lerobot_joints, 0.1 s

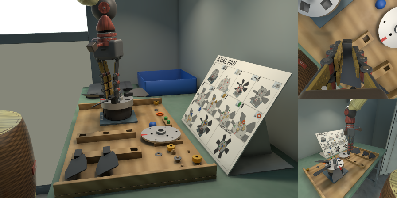R joints 5 -4 30 105 1 48 -57, 497 -32 166, 2 2 -100, 78 -63 1, 19. Torso joints 146. Base. Camera 416 -908 387, 23 93 -28, 97 -24 -3
{"j1.pos": 4.6, "j2.pos": -4.2, "j3.pos": 30.0, "j4.pos": 105.1, "j5.pos": 1.4, "j6.pos": 47.7, "j7.pos": -56.5, "grip.pos": 14, "t1.pos": 146.4, "forward.pos": 0.0, "left.pos": 0.0, "turn_left.pos": 0.0}

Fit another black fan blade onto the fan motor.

{"j1.pos": -1.7, "j2.pos": -5.6, "j3.pos": 29.1, "j4.pos": 105.8, "j5.pos": 1.2, "j6.pos": 49.7, "j7.pos": -40.7, "grip.pos": 9, "t1.pos": 146.4, "forward.pos": -0.1, "left.pos": 0.1, "turn_left.pos": 0.0}
